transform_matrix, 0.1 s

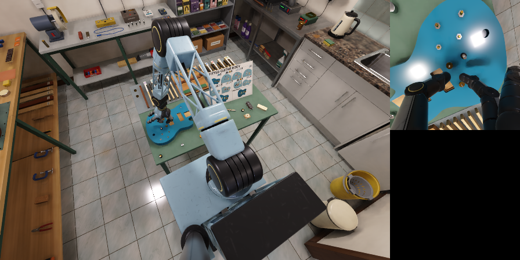R 691 71 92, 4 6 -100, 56 82 7, 18, tips 0 -22 176, 30 119 162, 0 20 178, -30 124 157. Camera -2 172 1118, 43 -23 -87, -48 -88 0
matrix: -0.826 0.562 0.041 0.691 0.564 0.824 0.058 0.071 -0.002 0.071 -0.997 0.092; gripper: 0.018; thumb: 0.000 -0.022 0.176; index: 0.030 0.119 0.162; middle: 0.000 0.020 0.178; ring: -0.030 0.124 0.157

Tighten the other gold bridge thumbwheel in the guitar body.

matrix: -0.984 0.178 0.015 0.685 0.179 0.982 0.068 0.070 -0.003 0.070 -0.998 0.092; index: 0.030 0.123 0.158; middle: 0.000 0.019 0.178; ring: -0.030 0.123 0.158
